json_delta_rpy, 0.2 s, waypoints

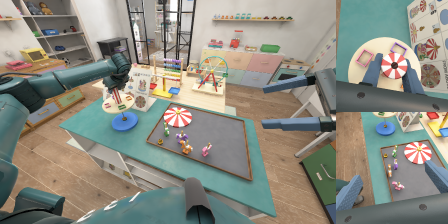R 364 -178 399, 35 73 -58, 94 -29 20, 110. L 584 407 249, 26 58 -77, 91 -41 0, 33. Base. Camera 112 16 558, 74 14 -66, 19 -98 0

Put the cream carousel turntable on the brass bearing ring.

{"right": {"position": {"x": 0.0, "y": -0.1, "z": 0.0}}, "left": {"position": {"x": 0.5, "y": -0.5, "z": -43.5}, "grip": 0.20}}
